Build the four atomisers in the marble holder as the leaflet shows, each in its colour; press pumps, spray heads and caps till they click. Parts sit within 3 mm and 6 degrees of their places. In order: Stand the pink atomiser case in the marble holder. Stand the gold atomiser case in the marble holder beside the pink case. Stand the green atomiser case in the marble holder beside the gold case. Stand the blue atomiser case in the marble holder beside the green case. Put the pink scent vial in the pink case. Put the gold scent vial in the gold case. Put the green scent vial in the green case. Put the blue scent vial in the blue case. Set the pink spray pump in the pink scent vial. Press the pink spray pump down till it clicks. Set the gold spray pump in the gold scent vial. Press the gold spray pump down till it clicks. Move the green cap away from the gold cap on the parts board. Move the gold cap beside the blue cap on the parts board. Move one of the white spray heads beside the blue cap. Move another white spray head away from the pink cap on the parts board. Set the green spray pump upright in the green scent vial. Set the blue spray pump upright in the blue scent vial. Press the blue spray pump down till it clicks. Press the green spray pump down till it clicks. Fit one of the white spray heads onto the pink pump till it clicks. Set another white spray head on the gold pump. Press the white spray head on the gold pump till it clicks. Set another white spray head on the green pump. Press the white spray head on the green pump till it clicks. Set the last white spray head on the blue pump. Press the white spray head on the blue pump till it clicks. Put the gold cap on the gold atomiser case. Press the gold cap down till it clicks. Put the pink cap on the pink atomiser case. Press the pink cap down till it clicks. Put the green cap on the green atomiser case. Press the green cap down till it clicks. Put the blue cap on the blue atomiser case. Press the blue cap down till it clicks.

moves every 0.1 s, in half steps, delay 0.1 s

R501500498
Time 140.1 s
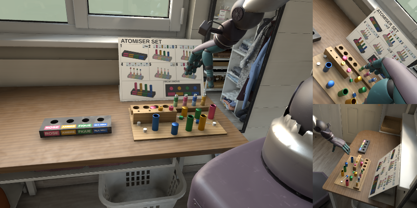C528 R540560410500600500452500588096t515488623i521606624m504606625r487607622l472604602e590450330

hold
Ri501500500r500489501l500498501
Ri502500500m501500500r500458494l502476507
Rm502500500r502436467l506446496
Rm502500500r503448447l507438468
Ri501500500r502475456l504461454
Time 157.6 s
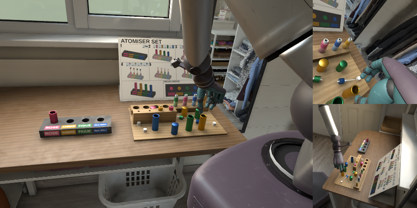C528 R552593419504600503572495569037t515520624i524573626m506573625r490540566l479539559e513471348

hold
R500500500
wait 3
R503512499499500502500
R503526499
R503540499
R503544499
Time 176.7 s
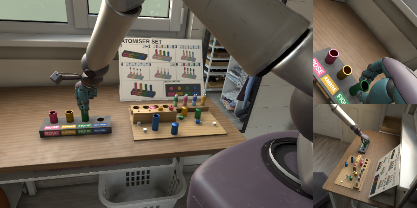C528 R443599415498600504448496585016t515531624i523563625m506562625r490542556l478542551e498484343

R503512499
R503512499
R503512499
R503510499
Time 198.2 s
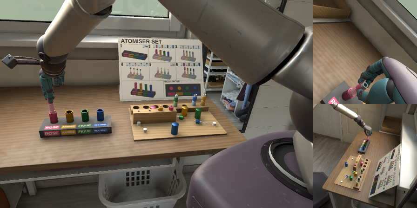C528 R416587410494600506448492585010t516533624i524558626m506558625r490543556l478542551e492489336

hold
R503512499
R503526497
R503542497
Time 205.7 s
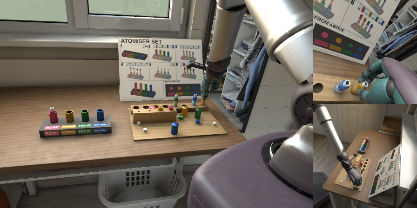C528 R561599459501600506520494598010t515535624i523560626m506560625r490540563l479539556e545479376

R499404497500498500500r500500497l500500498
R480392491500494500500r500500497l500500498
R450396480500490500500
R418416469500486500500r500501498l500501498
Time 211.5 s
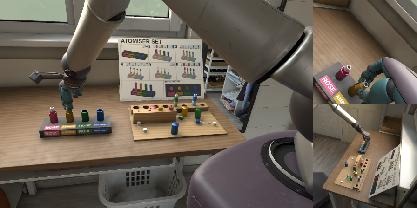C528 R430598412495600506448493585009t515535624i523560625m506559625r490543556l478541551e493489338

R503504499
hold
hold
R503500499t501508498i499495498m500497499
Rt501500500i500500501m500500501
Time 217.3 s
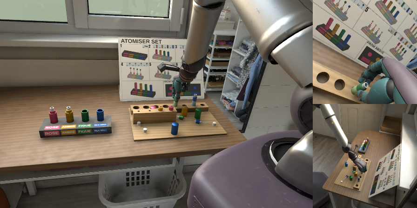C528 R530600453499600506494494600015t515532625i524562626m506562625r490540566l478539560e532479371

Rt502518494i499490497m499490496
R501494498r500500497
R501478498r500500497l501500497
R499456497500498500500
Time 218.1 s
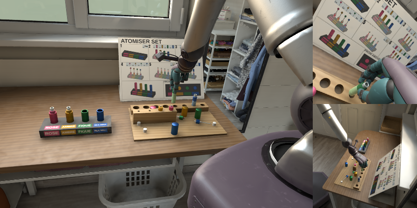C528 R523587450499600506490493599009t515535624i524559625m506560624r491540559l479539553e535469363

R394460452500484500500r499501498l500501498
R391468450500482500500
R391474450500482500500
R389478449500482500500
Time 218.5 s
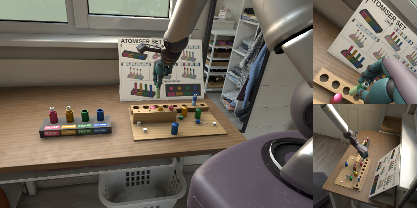C528 R504581441498600506479494598009t515535624i524559625m506560624r490541557l479540552e527466354

R389480449500480500500t501515495m500493498r500502499l500501499
R389482450499480502500
R389484450499480502500
R389486450500480500500
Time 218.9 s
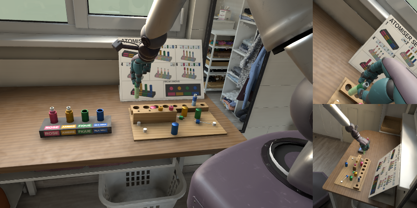C528 R483578433497600506468494594009t515536624i524559625m506560625r490542556l478541551e521465348

R387490449500480500500
R387492449500482500500
R389496450499482502500e468516484
R389500450499482502500e466520487
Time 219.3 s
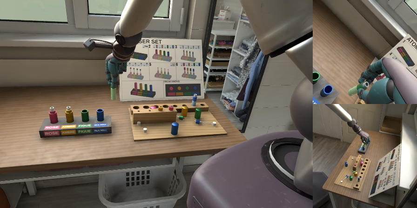C528 R462577423497600505457494590009t515536624i524559625m506560625r490542556l478541551e515467343

R394510452500484500500e461526490
R405518457500486500500t500514495i498492497m500493496r500501500l500501500
R434528467
R464530482501494503500
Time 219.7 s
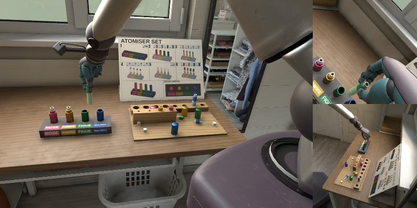C528 R444580415497600505449494586009t515536624i523559625m506560625r490543556l478542551e508472341

R488522493
hold
R501500498500500500500
hold
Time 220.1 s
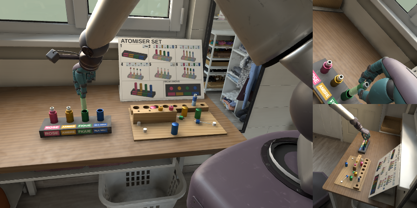C528 R442583415496600505448493585009t514536624i523559625m506560625r490543556l478542551e505474341

hold
hold
R504502500502500501500
R505508498
R505512498503500503500
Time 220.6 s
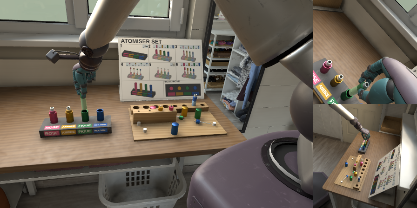C528 R443583415496600506448493585009t514536624i523559625m506560625r490543556l478542551e505474340

R503512497501500503500
R503512499
R504512500
R503510499
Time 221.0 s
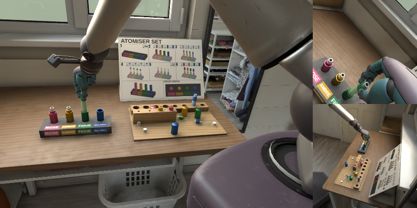C528 R443586414495600506448492585009t514536624i523559625m506560625r490543556l478542551e503476340

hold
hold
hold
R503514499
R503528499
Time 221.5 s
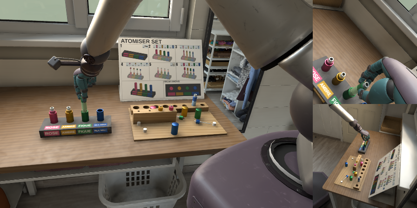C528 R443587414495600506448492585009t514536624i523559625m506560625r490543556l478542551e502477339

R503544499
R502546501
R503542499
R503532499
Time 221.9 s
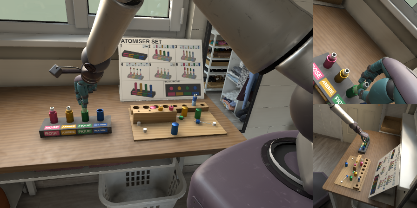C528 R443595414495600506448492585009t514536624i523559625m506560625r490543556l478542551e498482340

R503520499
R503512499
hold
R503504499
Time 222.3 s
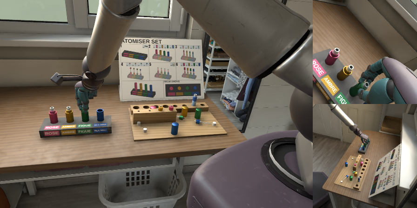C528 R443598414495600506448492585009t514535624i523559625m506560624r490543556l478542551e496484340

hold
hold
Rt500511497i499494498m500495499
R503502499t500504499i500498499m500498499
R503500499t500499500i500501500m500501500
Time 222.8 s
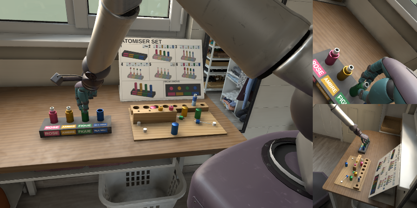C528 R443598414495600506448492585010t514535624i523559625m505560624r490543556l478542551e496484340

R503496499t500497500i500503500m500504500
R504480500t500495500i500505500m500505500
R511458500500502500500t501491500i500510500m500510501r500498503l500498503
R536438511500506500500i500508500m501506501r500497504l501497505
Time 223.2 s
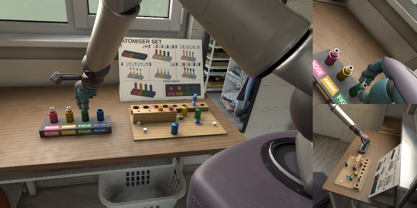C528 R443596415495600506448492585021t514529624i524565625m505566624r490543557l478542551e498482340

R566430524500512500500i500505500r500499505l501497505
R595440537500516500500i500501500r500499503l501499505
R611452542500518500500r500500502
R620466546500520500500r500500502l500500503
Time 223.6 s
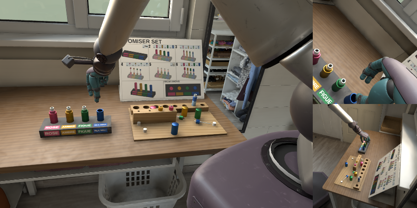C528 R457585420496600507456492589030t515524624i524570625m506569625r490540562l479539558e507472340

R623474547498520499500r500500502
R623482547498522499500r500500502
R623484547498522499500r500500502
R623488547500522500500r500500502
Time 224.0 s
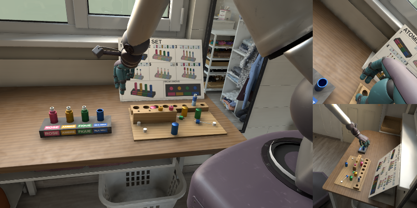C528 R479581429497600506468493595030t515524624i524570625m506569625r490540564l478539559e516467345

R623490547500522500500r500500502
R625496548501524498500
R623496547501524498500
R623498547498524499500
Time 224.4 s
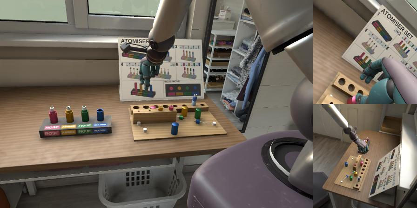C528 R502580438498600507482493598030t515524624i524570625m506569625r490540566l478539559e523465350

R623500547498522499500
R625504548500522500500
R623506547500522500500
R623510547500520500500
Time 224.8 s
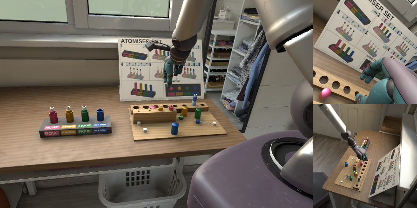C528 R524581447499600506496494600030t515524624i524570625m506569625r490540566l478539559e533465357

R622514546500520500500
R618522545500518500500
R607528540500516500500
R577536529500512500500
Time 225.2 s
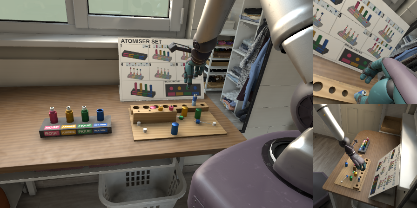C528 R545585455500600506508494600030t515524624i524570625m506569625r490540566l478539559e543468366

R546536515
R519526506501504498500
hold
hold
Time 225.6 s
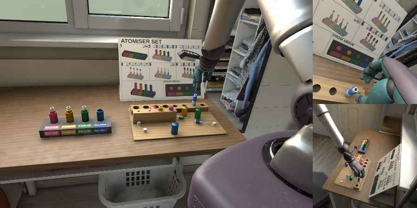C528 R551590457501600506511494599030t515524624i524570625m506569625r490540566l478539559e544472370

hold
hold
R499512497e504514502
R499528497e498524510
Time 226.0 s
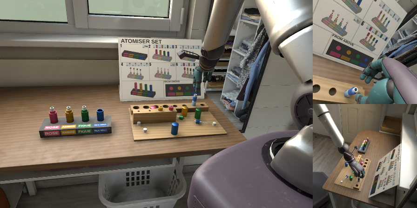C528 R551590457501600506511494599030t515524624i524570625m506569625r490540566l478539559e544473370

R501542498e490532518
R501544498500498500500e484532521
R501540498e485530520
R501530498e487524514
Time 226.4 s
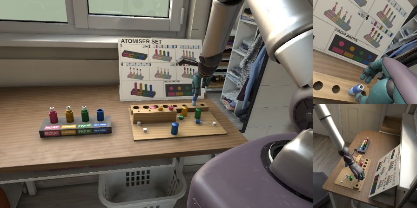C528 R551598457501600506510494599030t515524624i524570625m506569625r490540566l478539559e542478373

R501516498
hold
hold
hold
Rt500511500i500489500m500489500
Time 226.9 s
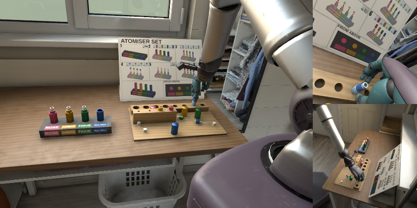C528 R551600457501600506510494599030t515524624i524570625m506569625r490540566l478539559e541480374

hold
Rt500511500i500489500m500490500
Rt500503499i500498499m500498499
Rt501509497i499497498m500497498r500500498l501501498
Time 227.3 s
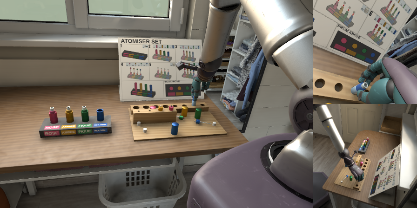C528 R551600457501600506510494599012t515533625i524560626m507559626r490540566l478539559e541480374

Rt502515494i498494497m499494496r500500497
R501486498l501501497
R501464498t501514495i499492498m499493497r500500497
R488440493500498500500t501513496r500500497l500500498
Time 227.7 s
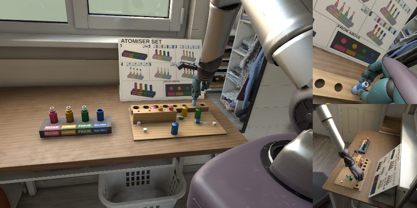C528 R551598457501600506510494599009t515535623i523561625m506559624r490540563l479540556e541478373

R466424483500494500500l500500498
R436426472500488500500r500500497l500500498
R408438460500482500500
R390456452500480500500i498492497r500501497l500501498
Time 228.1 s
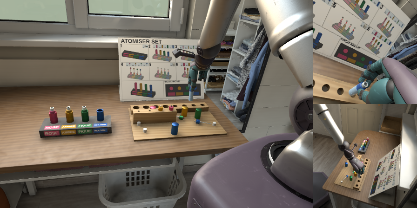C528 R541585453501600506504494600009t515535623i524560625m505558624r490540560l479540554e541469364

R383466449500478500500
R383474449499476502500
R383476449499474502500m500495498r499501498l500501498
R381480448500474500500
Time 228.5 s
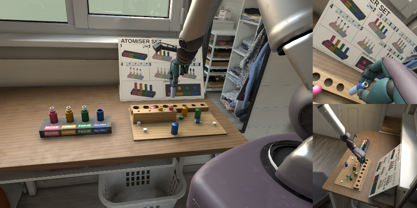C528 R519580444499600506489494599009t515535623i524560625m505558624r490541557l478541552e534465355

R381482448500474500500
R381484448500474500500
R381486448499474502500
R381488448499474502500
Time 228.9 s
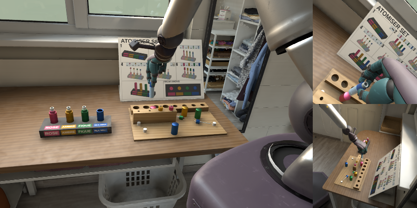C528 R497577435499600506473494596009t515535623i524560625m505558624r490542556l478542551e528463349

R379492447500474500500
R381494448500474500500
R381498448500476500500
R384504450499478502500
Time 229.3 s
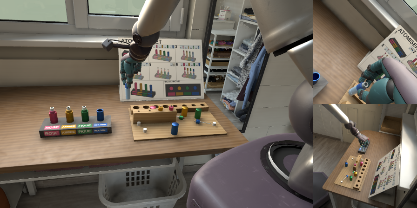C528 R475576426498600506458494591009t515535623i524560625m505558624r490542556l478542551e521464344

R386514451500480500500
R408522460500484500500
R440532472500488500500t500513495r500501499
R473528486
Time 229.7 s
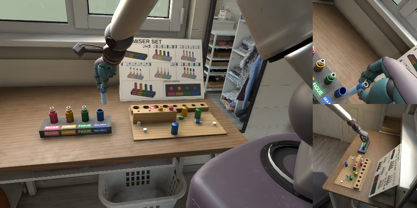C528 R457580418498600505449495586009t515535623i523560625m505558624r490542556l478542551e513469342

R492518494
hold
hold
hold
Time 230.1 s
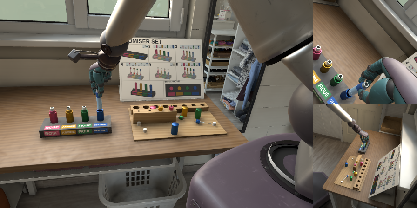C528 R456583417497600505448494585009t514535623i523560625m505559624r490543556l478542551e512470342

hold
hold
R504498500
hold
R504496500
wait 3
